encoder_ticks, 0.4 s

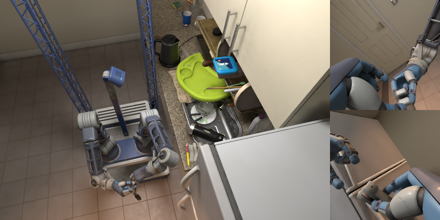R joints -43 -1 -45 128 -59 -75 124, 596 41 1069, -6 99 9, 95 3 30, 0, tips 13 32 104, 13 50 105, 6 38 53, -9 36 47. L joints 43 11 39 64 -133 -99 115, 584 65 1142, -6 -29 -95, -27 93 -27, 30, tips 13 -10 104, 13 -68 105, 5 -36 63, -8 -33 56. Torso joints 271. Camera 938 139 2238, -53 11 -84, 22 98 -1
1558,2034,1539,3504,1374,1193,3456,0,13,32,104,13,50,105,6,38,53,-9,36,47,2538,2173,2497,2771,531,918,3356,30,13,-10,104,13,-68,105,5,-36,63,-8,-33,56,271

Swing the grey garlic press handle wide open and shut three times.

1558,2034,1539,3503,1373,1193,3455,0,16,57,91,19,22,91,6,37,53,-9,36,47,2484,2171,2507,2722,428,914,3289,29,13,-10,104,13,-68,105,5,-36,63,-8,-33,56,271
